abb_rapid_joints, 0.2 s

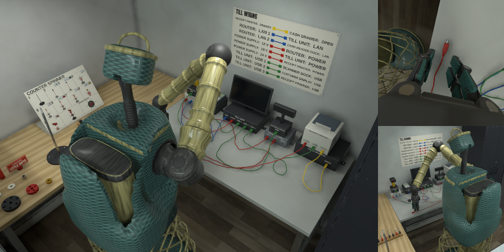R joints 120 -10 52 114 -73 -39 22, 468 233 57, 0 4 -100, 100 -10 0, 39. Torso joints 679. Base. Camera -584 -715 1314, 62 44 -65, 56 -83 -3
MoveAbsJ [119.8,-10.1,52.2,113.8,-73.0,-39.3,21.7], vmax, fine, tool0;
g_MoveTo 39.0;
Set_torso [678.7];
Set_base [0.0,0.0,0.0];

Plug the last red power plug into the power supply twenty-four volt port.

MoveAbsJ [119.6,-10.2,52.0,113.6,-73.2,-39.2,21.5], vmax, fine, tool0;
